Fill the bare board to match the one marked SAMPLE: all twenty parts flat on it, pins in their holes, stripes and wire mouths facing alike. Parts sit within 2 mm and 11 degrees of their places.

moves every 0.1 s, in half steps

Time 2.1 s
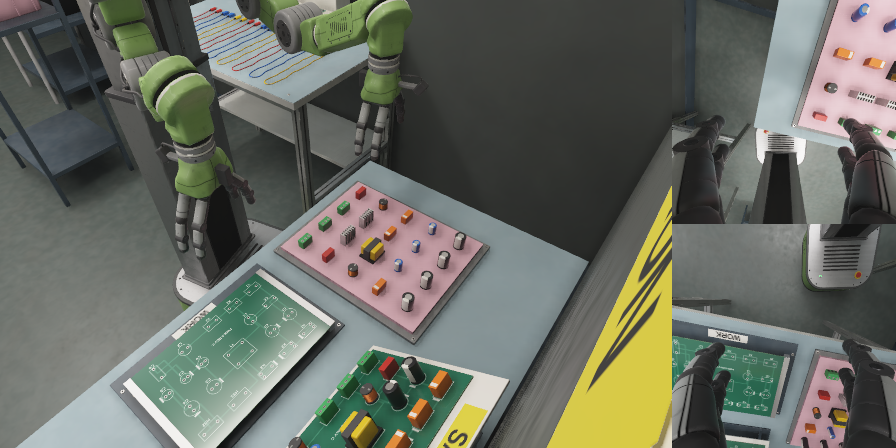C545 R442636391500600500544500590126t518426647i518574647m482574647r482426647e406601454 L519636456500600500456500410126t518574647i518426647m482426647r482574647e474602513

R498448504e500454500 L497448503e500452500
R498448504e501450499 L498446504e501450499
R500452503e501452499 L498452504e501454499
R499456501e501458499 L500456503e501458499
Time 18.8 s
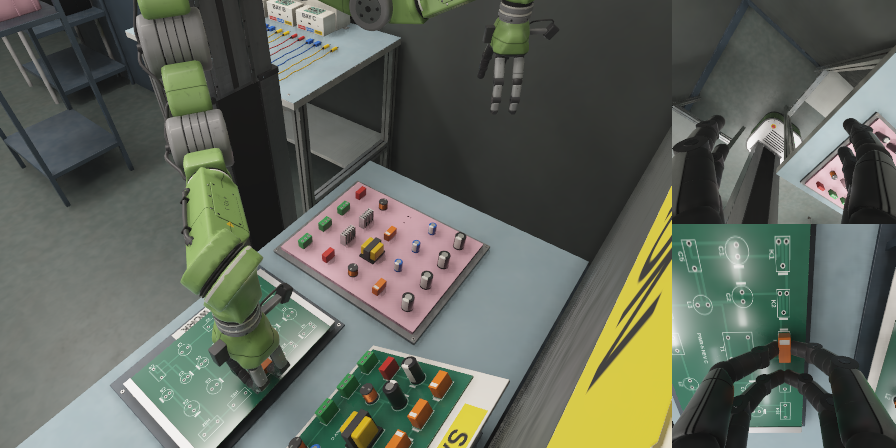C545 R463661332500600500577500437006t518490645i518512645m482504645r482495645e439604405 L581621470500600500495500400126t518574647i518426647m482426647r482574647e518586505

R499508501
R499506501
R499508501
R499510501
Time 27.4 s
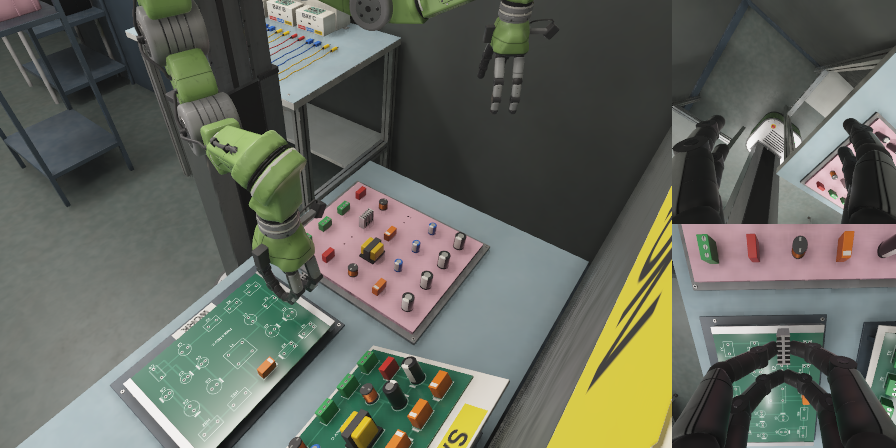C545 R474649360500600501577500437007t518489645i518511646m482504645r482495645e438609424 L581621470500600500495500400126t518574647i518426647m482426647r482574647e518586505

R448500406
R448498406
R449498405
R449500405
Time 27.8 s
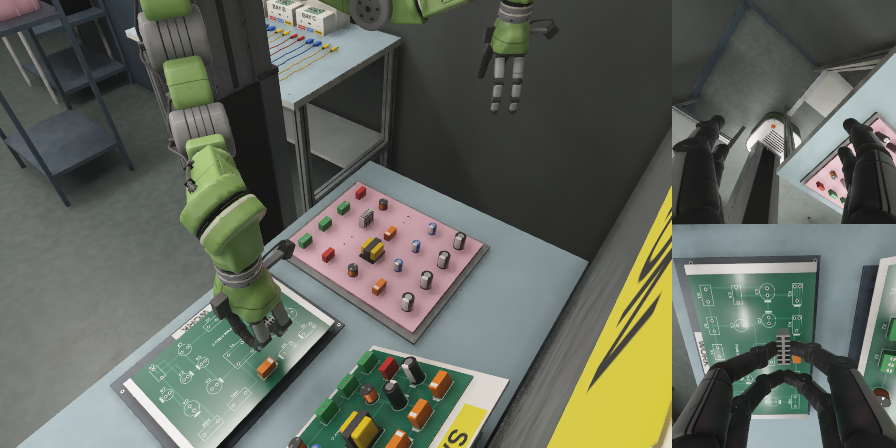C545 R463649339500600501577500437007t518489645i518511646m482504645r482495645e438605410 L581621470500600500495500400126t518574647i518426647m482426647r482574647e518586505

R451504406
R457516419
R467530438e493474455
R480536464
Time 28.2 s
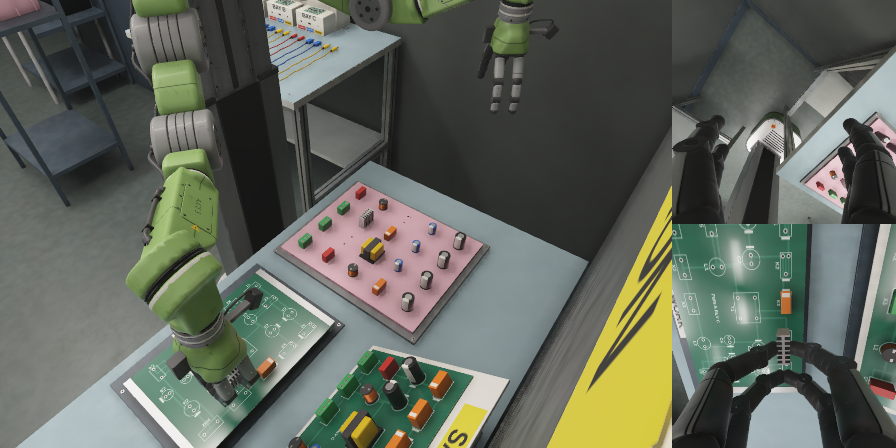C545 R454653321500600501577501437007t518489645i518511646m482504645r482495645e437598396 L581621470500600500495500400126t518574647i518426647m482426647r482574647e518586505

R495534489
R500522503
R501506504
hold
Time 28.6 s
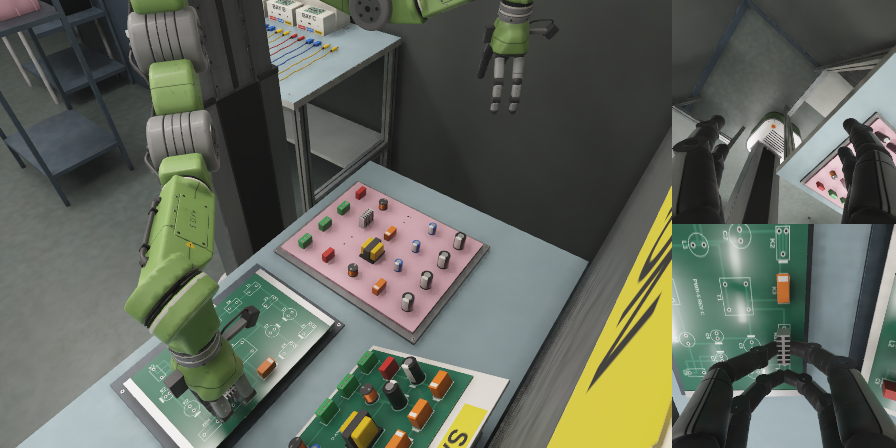C545 R453658320500600500577500437007t518489645i518511646m482504645r482495645e437598395 L581621470500600500495500400126t518574647i518426647m482426647r482574647e518586505

hold
hold
hold
hold
R501498504
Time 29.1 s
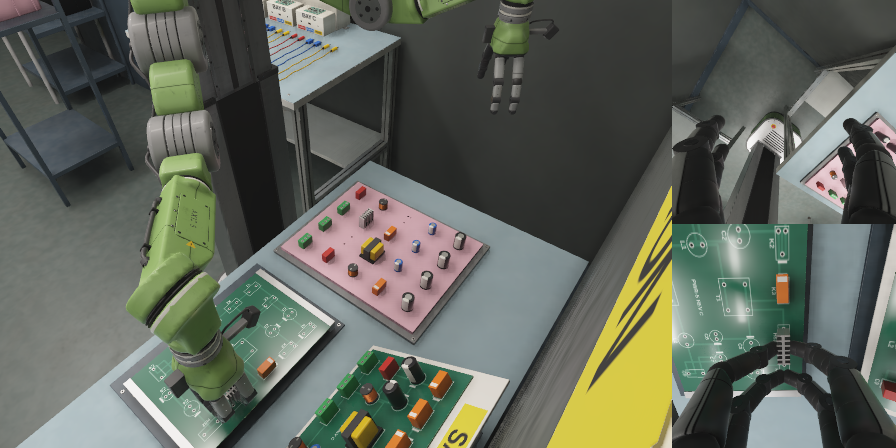C545 R453658320500600500577500437007t518489645i518511646m482504645r482495645e437599395 L581621470500600500495500400126t518574647i518426647m482426647r482574647e518586505

hold
hold
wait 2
R500502503
R500504503
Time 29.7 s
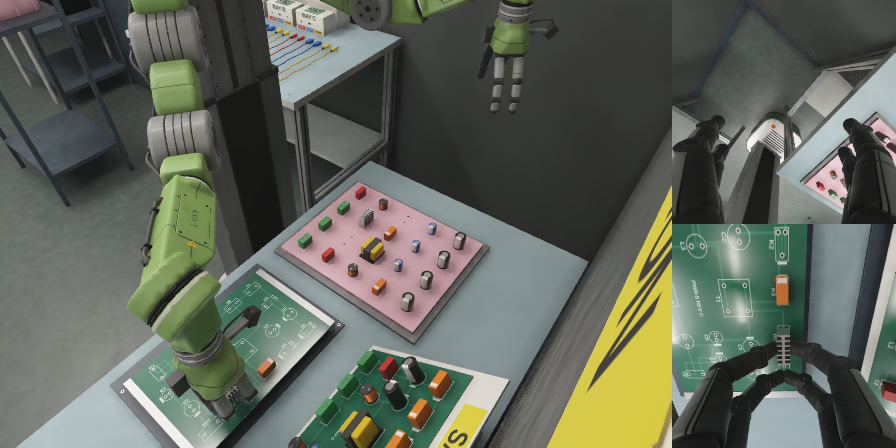C545 R453658320500600500577500437007t518489645i518511646m482504645r482495645e437599396 L581621470500600500495500400126t518574647i518426647m482426647r482574647e518586505

R500506503
R500506503
R500506503
R500506503
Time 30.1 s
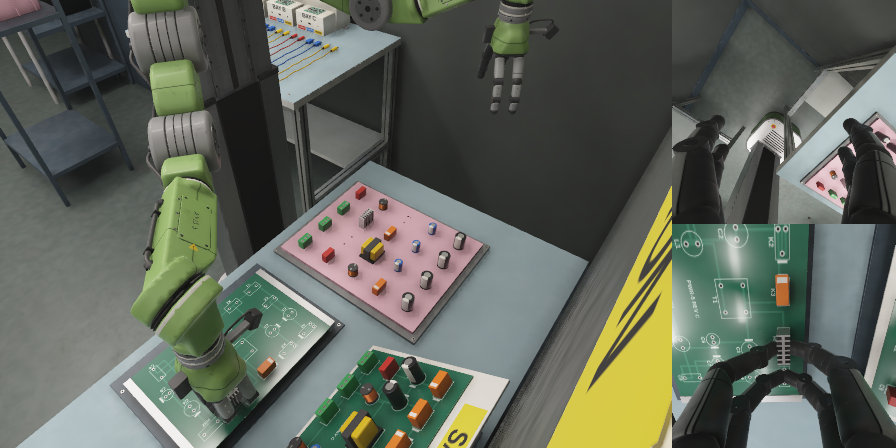C545 R453660320500600500577500437007t518489645i518511646m482504645r482495645e437599396 L581621470500600500495500400126t518574647i518426647m482426647r482574647e518586505

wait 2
Rt500527484i500460472m500463472r500537472
Rt500512495i500481491m500482491r500517491
Rt500499500i500500501m500500501r500500501
Rt500499500i500501500m500501500r500499500
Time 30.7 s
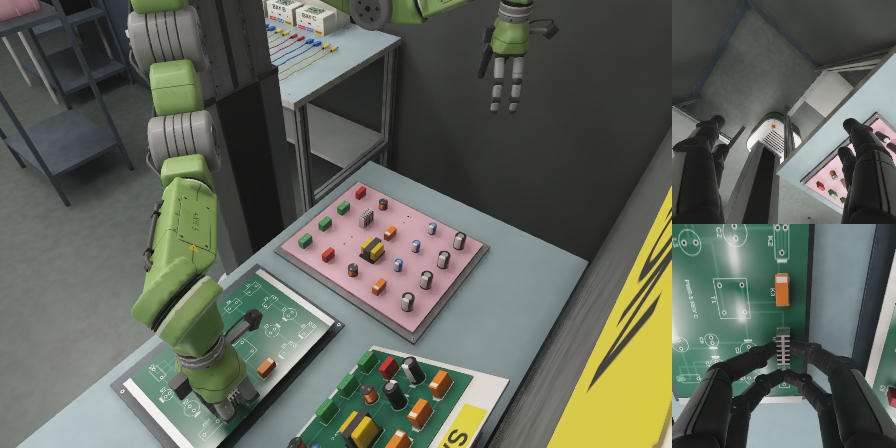C545 R453660320500600500577500437010t518487646i518513646m482505646r482493646e437599396 L581621470500600500495500400126t518574647i518426647m482426647r482574647e518586505

R500500503t500499500i500501500m500501500r500499500
Rt500499500i500501500m500501499r500499499
Rt500496499i500503499m500504499r500496499
Rt500493500i500506500m500510500r500491500
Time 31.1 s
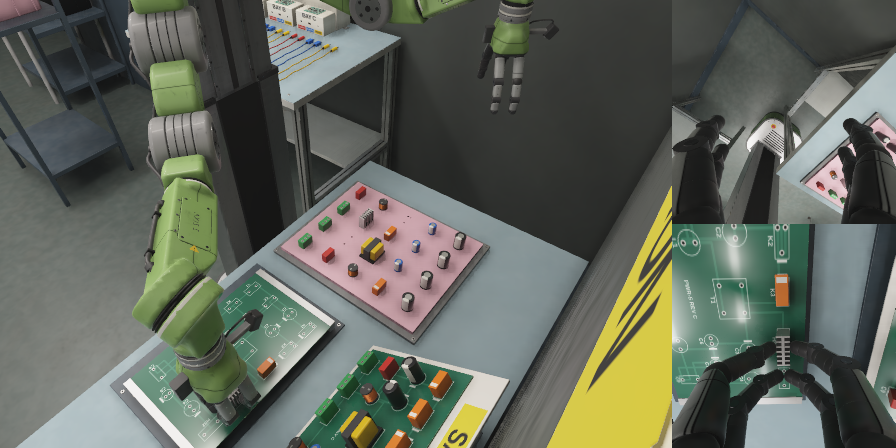C545 R453661320500600500577500437015t518484645i518515646m482508646r482491645e437599396 L581621470500600500495500400126t518574647i518426647m482426647r482574647e518586505

Rm500511501r500491501
Rt500498501i500503501r500492501
Rt500501501
R500484503
